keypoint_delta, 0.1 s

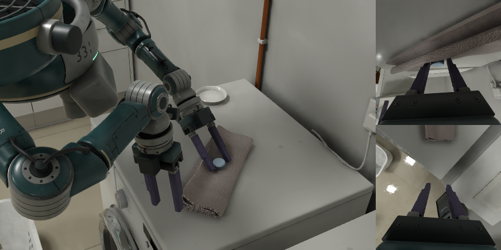R -35 626 620, 13 99 -4, 88 -13 -45, 41. L 85 740 874, 47 68 -56, 77 -1 64, 43. Camera 772, 1 58 81, 100 -1 0

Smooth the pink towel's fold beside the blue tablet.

R500500500 L500500500504500504494501495
